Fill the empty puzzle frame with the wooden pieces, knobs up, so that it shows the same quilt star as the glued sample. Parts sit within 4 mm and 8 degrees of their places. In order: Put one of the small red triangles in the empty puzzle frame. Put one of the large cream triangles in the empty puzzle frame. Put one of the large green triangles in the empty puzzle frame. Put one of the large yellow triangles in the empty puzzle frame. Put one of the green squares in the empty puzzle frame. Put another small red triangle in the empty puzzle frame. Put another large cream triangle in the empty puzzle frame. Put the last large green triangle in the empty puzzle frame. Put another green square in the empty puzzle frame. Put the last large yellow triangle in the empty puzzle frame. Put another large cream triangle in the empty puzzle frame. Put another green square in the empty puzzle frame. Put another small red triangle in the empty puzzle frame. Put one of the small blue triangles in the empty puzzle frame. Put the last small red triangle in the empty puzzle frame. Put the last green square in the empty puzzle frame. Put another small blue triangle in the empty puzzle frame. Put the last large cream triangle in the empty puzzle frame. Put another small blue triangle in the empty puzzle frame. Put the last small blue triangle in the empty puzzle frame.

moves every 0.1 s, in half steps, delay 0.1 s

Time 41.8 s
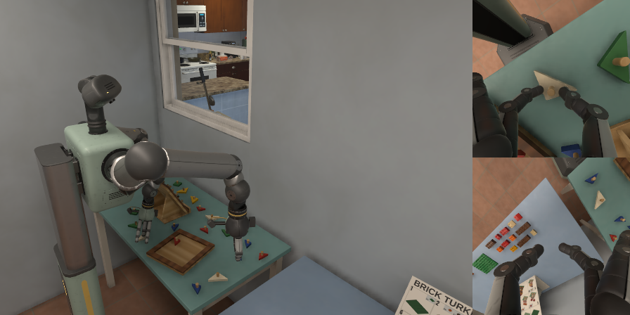C524 R500687476500600500489500599024t500479645i523603629m500520647r477603629e443587436 L385766609481598490490508599024t500522645i523398629m500480647r477400632e370661675

L498480500r500498498
L498474500
L498472500
L498480500
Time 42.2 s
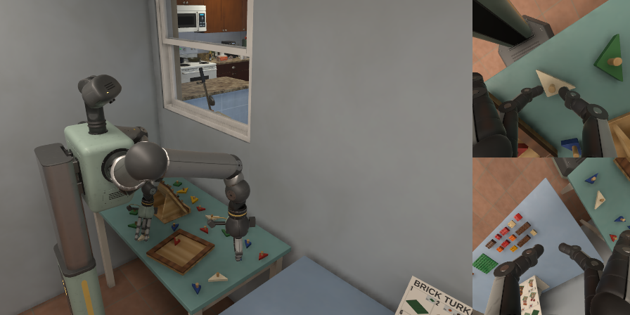C524 R500687476500600500489500599024t500479645i523603629m500520647r477603629e443587436 L385762608482598490490508599024t500521645i523398630m500480647r477397629e371660675

L498490500
hold
hold
hold
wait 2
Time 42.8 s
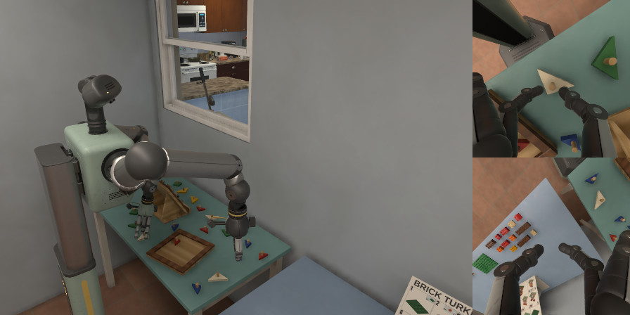C524 R500687476500600500489500599024t500479645i523603629m500520647r477603629e443587436 L385759609481598490490508599024t500521645i523398630m500480647r477397629e371658676

hold
L498508500500498498500
L498518498
L498524498
L498524500
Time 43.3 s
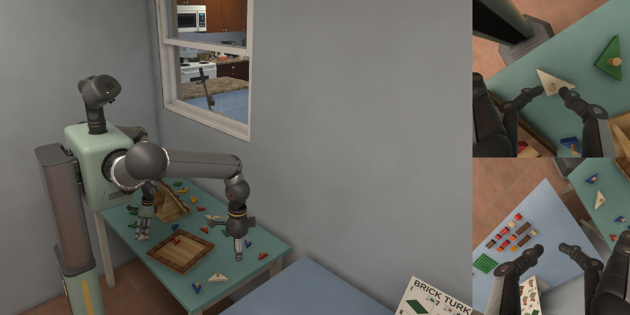C524 R500687476500600500489500599024t500479645i523603629m500520647r477603629e443587436 L385762608482598490489508599024t500521645i523398630m500480647r477397629e370659676

L498518500
L498510498
hold
hold
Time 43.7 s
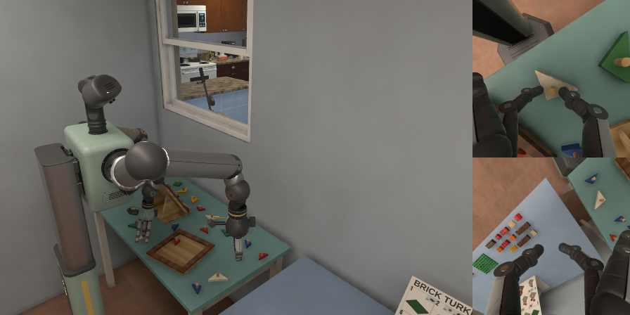C524 R500687476500600500489500599024t500479645i523603629m500520647r477603629e443587436 L385766608482598490489508599024t500521645i523398630m500480647r477397629e370662675

hold
Lt500497500m500503500
Lt500495500m500505500
hold
Lt500495500m500505500
Lt500495500m500505500
Lt500495500m500505500
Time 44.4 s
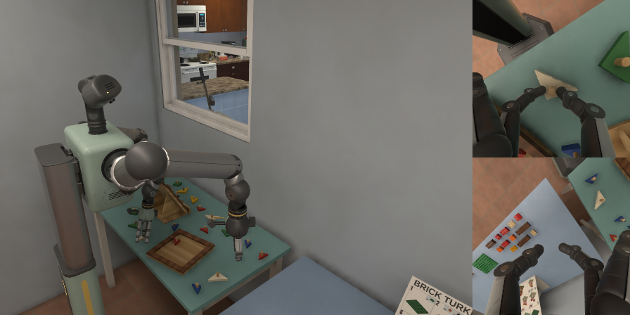C524 R500687476500600500489500599024t500479645i523603629m500520647r477603629e443587436 L385765608482598490489508599015t500517645i523398630m500485647r477397629e370662675

Lt500499500m500502500
Lt500498499i500501501m500504498r500502502
Li500503502r500505504
Lt500496499i500503503m500505498r500505504
Li500503503r500504503
Li500505504r500504503
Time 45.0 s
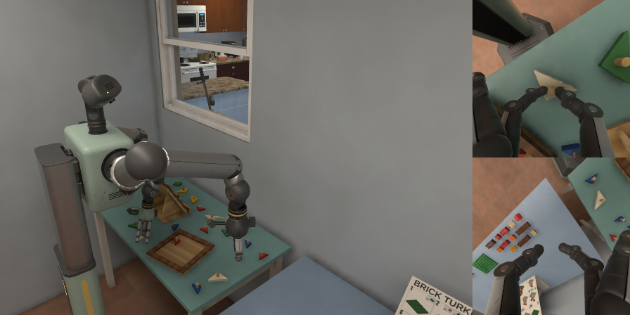C524 R500687476500600500489500599024t500479645i523603629m500520647r477603629e443587436 L385765608482598490489508599010t500515645i523400632m500487646r477401633e370662675

Lt500497499i500502502
L498494502
L498484502
L506464496e518476503
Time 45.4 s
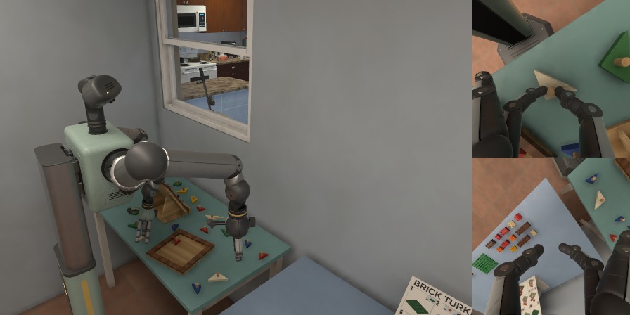C524 R500687476500600500489500599024t500479645i523603629m500520647r477603629e443587436 L385765608482598490489508599010t500514645i523405635m500487647r477405635e370662675

L517440489500504500500
L539438477500514500500
L563458462500522500500e598460461
L585478450500526502500e618466438
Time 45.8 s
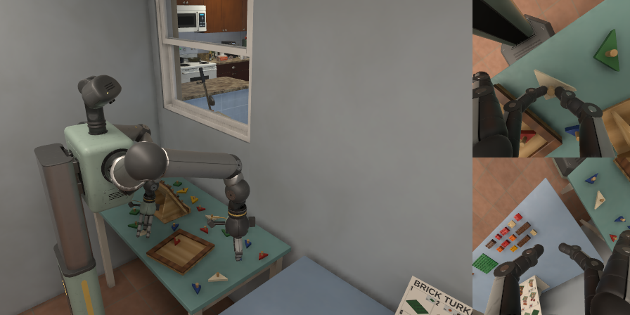C524 R500687476500600500489500599024t500479645i523603629m500520647r477603629e443588436 L388756607482598491492508599010t500514645i523403634m500487647r477405635e377656674

L596492445502530502500e611482424
L592500445500530500500e597484421
L579504452500526498500e581474426
L556506466500518498500e554482444
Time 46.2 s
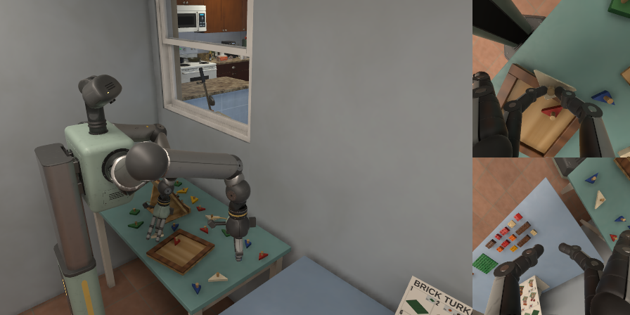C524 R501687476500600500489500599024t500479645i523603629m500520647r477603629e443587436 L410752594480598495515508599010t500514645i523403634m500487647r477405635e401650658

L529504482500510498500e526492470
L510504493
L502502500
hold
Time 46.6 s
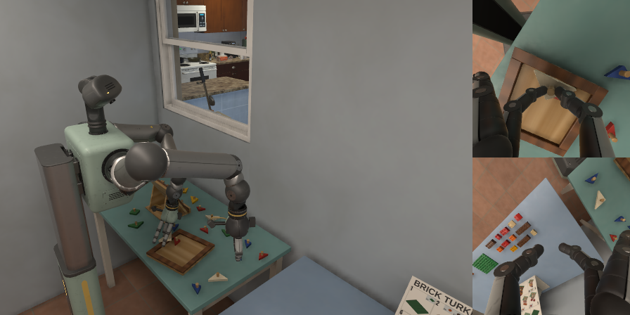C524 R500687476500600500489500599024t500479645i523603629m500520647r477603629e443587436 L419753589480598498525507597010t500514645i523403634m500487647r477405635e409647650

hold
hold
hold
hold
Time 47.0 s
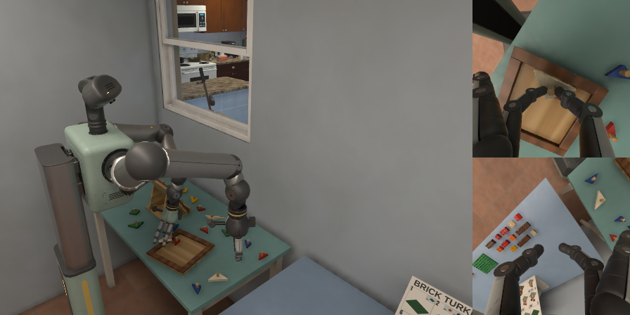C524 R500687476500600500489500599024t500479645i523603629m500520647r477603629e443587436 L419753589480598497524507597010t500514645i523403634m500487647r477405635e409647650

hold
L504502500500500502500
L510506501502498502500
L508514501502498502500
L504522502
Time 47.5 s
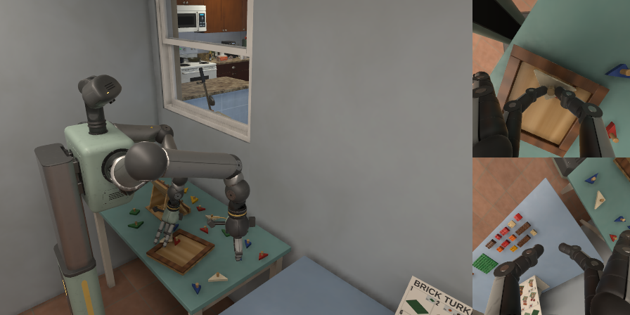C524 R500687476500600500489500599024t500479645i523603629m500520647r477603629e443587436 L420754589479598498524507597010t500514645i523403634m500487647r477405635e410648649

L500522500502500500500
L498516500
L498510500
L498506500
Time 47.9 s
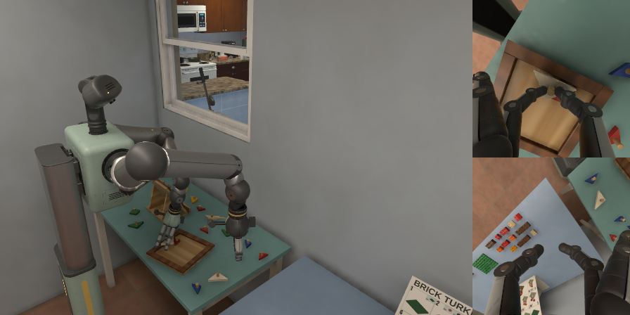C524 R500687476500600500489500599024t500479645i523603629m500520647r477603629e443587436 L421759589479598499523506597010t500514645i523403634m500487647r477405635e410651647

L498504500
L498506502
L498508502
L496508502
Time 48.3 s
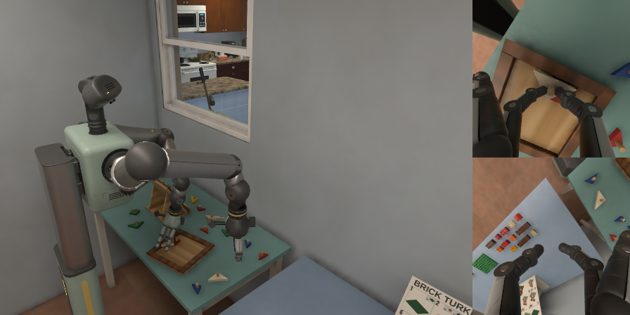C524 R500687476500600500489500599024t500479645i523603629m500520647r477603629e443587436 L421760589479598499523506597010t500514645i523403634m500487647r477405635e410652646

L496508502
L498506504
hold
L498502502
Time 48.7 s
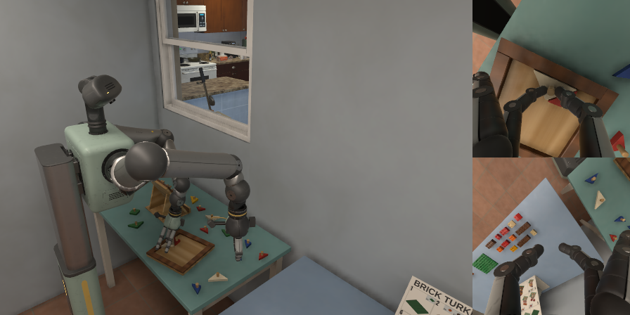C524 R500687476500600500489500599024t500479645i523603629m500520647r477603629e443587436 L421762590479598499523506597010t500514645i523403634m500487647r477405635e410653646

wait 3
Lt500498499m500502499
L498500500t500499500m500501500
Lt500501500m500499500
hold
Lt500502500m500499500
L498498500t500502500m500499500
L496488500t500506500m500495500r500499500
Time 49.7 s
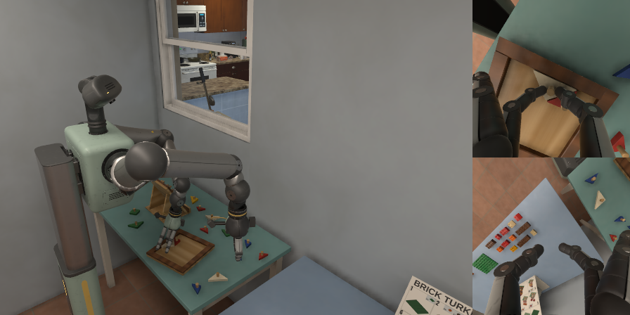C524 R500687476500600500489500599024t500479645i523603629m500520647r477603629e443587436 L421763590479598499523506597012t500515645i523403634m500485647r477405635e410653646

L494474502t500507500i500497497r500496497
L483460511498504500500t500505500i500496496r500495496
L468454524498510500500r500496496
L443468544500516500500
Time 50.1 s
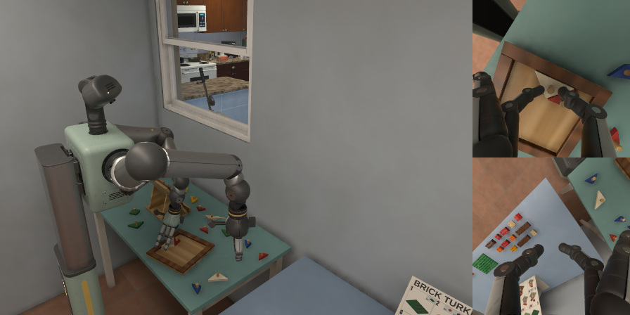C524 R500687476500600500489500599024t500479645i523603629m500520647r477603629e443587436 L420759590479598499524506597021t500520645i523403634m500481647r477403634e409650649

L422486560500522500500i500496497e461478551
L409496568498526500500e450480558
L405498571498528500500
L401500573498528500500i500496496
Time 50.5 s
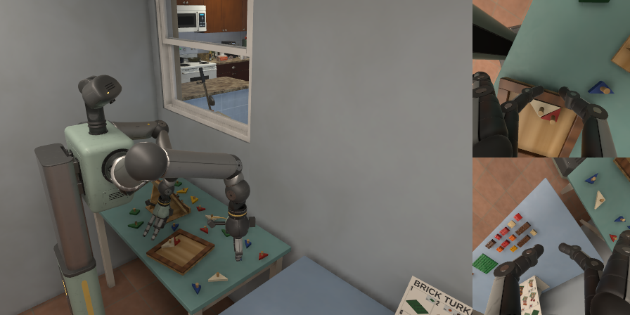C524 R500687476500600500489500599024t500479645i523603629m500520647r477603629e443587436 L405753603479598502539507592024t500522645i523402633m500480647r477403634e400645661

L405500573500528500500i500496497
L405498571500528500500e406502559
L405500571498528500500r500496496e388506556
L414512562498524500500e383514548
